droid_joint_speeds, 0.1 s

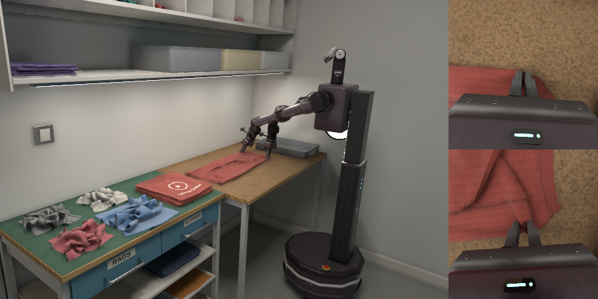R joints 73 15 -100 80 -68 -21 152, 486 -27 817, 13 1 -99, 1 -100 -1, 15. L joints 66 -18 -82 8 -37 -26 100, 706 -31 819, 50 0 -86, 0 -100 0, 5. Torso joints 776. Base. Camera -539 2028 1517, 54 -79 -28, -82 -57 3

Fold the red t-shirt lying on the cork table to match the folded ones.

[0.00, -0.01, 0.00, 0.01, 0.00, -0.01, 0.01, 0.91, 0.00, 0.00, -0.01, 0.01, -0.01, 0.00, 0.01, 0.94, 0.000, 0.000, 0.000, 0.00]
